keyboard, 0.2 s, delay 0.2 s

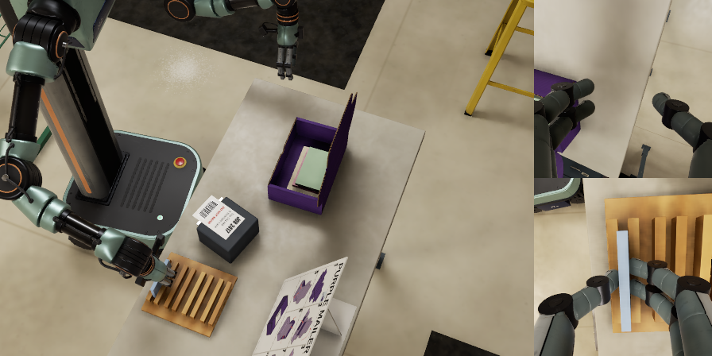R -321 1717 743, 10 97 22, 93 -1 -38, 4, tips 0 -9 145, 12 12 146, -12 11 147. L 13 1659 1350, 2 94 -33, 27 31 91, 56, tips 0 37 146, 12 -35 147, -12 -35 147. Base. Camera 1767, -3 86 51, 100 3 0

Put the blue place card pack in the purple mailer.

R> d1 r33 j2 x4 L> x1
